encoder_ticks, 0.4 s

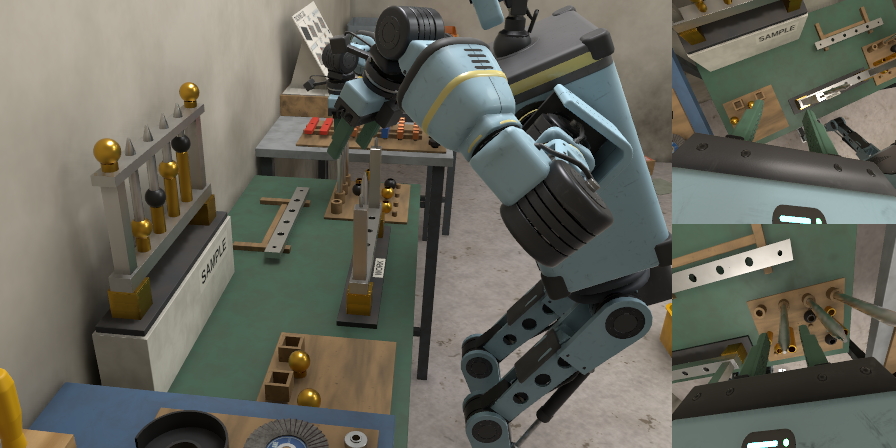R joints 120 59 -90 106 92 -92 47, 489 -319 188, 0 -1 -100, 1 -100 1, 42. L joints 150 85 -82 127 -67 91 -166, 380 339 396, 41 -29 -86, -57 -82 0, 56. Torso joints 408. Base. Camera 264 1279 718, 13 -89 -44, -99 -15 0
3413,2723,1022,3258,3098,996,2577,42,3759,3013,1114,3488,1283,3082,154,56,408,0,0,2048

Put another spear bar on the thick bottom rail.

3368,2724,1010,3262,3060,1040,2579,41,3759,3014,1114,3488,1283,3082,154,56,408,0,0,2048
